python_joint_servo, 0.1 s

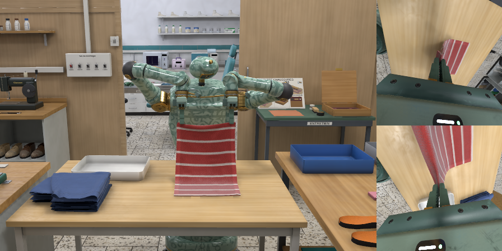R joints 150 30 -112 117 -91 88 -38, 443 -102 1073, 24 0 -97, 97 0 24, 4. L joints 122 41 -80 121 143 -122 35, 438 145 1073, 24 -1 -97, 97 1 24, 4. Torso joints 240. Base. Camera 2316 -27 1490, -97 -2 -23, -2 100 -1
right.servo_j([2.611, 0.517, -1.954, 2.043, -1.592, 1.539, -0.660])
right.gripper.move(0.004)
left.servo_j([2.128, 0.712, -1.399, 2.120, 2.504, -2.137, 0.606])
left.gripper.move(0.004)
torso.move(0.240)
base.move(0.000, 0.000, 0.000)

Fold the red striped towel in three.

right.servo_j([2.605, 0.525, -1.936, 2.073, -1.542, 1.571, -0.661])
right.gripper.move(0.006)
left.servo_j([2.151, 0.721, -1.419, 2.152, 2.577, -2.120, 0.629])
left.gripper.move(0.000)
